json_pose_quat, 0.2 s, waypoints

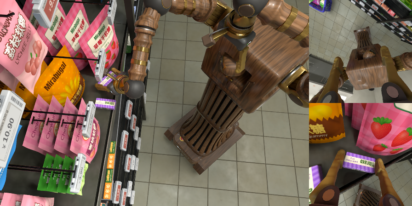R 561 -305 1321, 14 -78 -62, -98 -17 0, 79. L 299 7 1599, 0 0 -100, 0 -100 0, 100. Camera 715 194 2208, -24 -31 -92, -77 64 -1
{"right": {"position": [0.561, -0.305, 1.321], "rotation": [0.282, 0.689, -0.578, 0.335], "gripper": 0.079}, "left": {"position": [0.299, 0.007, 1.599], "rotation": [0.002, -1.000, -0.001, 0.000], "gripper": 0.100}}

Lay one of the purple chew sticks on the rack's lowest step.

{"right": {"position": [0.558, -0.300, 1.340], "rotation": [0.281, 0.689, -0.578, 0.336], "gripper": 0.070}, "left": {"rotation": [0.001, -1.000, -0.001, 0.000]}}
